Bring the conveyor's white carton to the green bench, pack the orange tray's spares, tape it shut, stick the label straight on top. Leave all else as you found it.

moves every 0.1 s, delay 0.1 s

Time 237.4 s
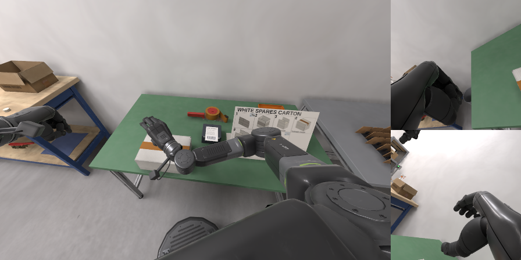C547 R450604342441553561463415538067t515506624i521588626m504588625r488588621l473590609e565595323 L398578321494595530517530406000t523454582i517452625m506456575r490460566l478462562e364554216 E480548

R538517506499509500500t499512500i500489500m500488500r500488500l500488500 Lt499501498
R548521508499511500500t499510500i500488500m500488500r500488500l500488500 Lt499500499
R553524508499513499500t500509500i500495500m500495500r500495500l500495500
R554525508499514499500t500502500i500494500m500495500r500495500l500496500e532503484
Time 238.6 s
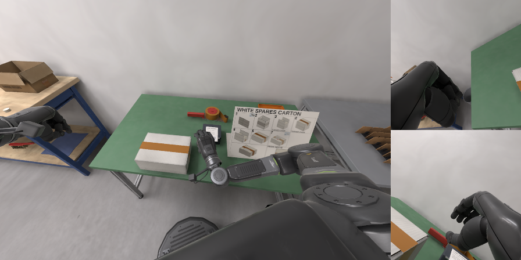C547 R505630353475556579484417553027t515526624i521568625m504568625r488569621l473571609e596598306 L397578321494595530516530406000t521456580i517453624m506456574r490460566l478461559e364554216 E480548

R545521509499512499500
R536516507499510500500
R521509504499506500500
R510504502
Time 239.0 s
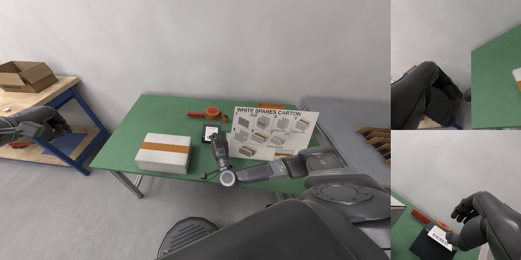C547 R523639356487557581492418556028t515526625i521568625m504568625r488569621l473571609e602596302 L397578321494595530516531406000t521456580i517453624m506456574r490460566l478461559e364554216 E480548

hold
hold
hold
E495500
E481498
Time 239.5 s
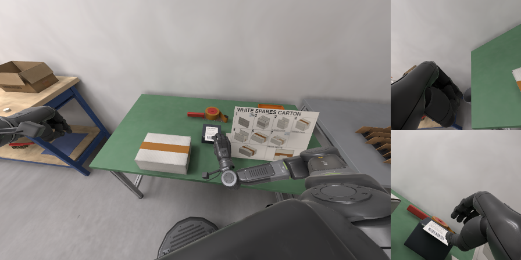C547 R526640357489557581493418557028t515526625i521568625m504568625r488569621l473571609e603596302 L397578321494595530517530406000t521456580i517453624m506456574r490460566l478461559e364554216 E480548

E467495
E465495
hold
hold
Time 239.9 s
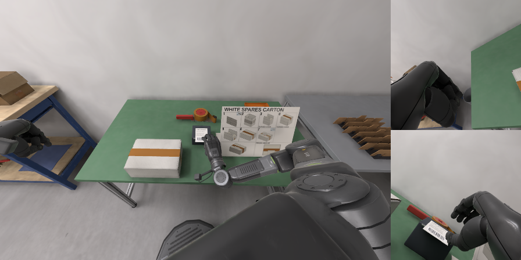C546 R511640359480557579486418556028t515526625i521568625m504568625r488569621l473571609e593596313 L388578308491595529527530409000t521456580i517453624m506456574r490460566l478461559e367554200 E474547

hold
hold
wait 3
R499510503
R498521507
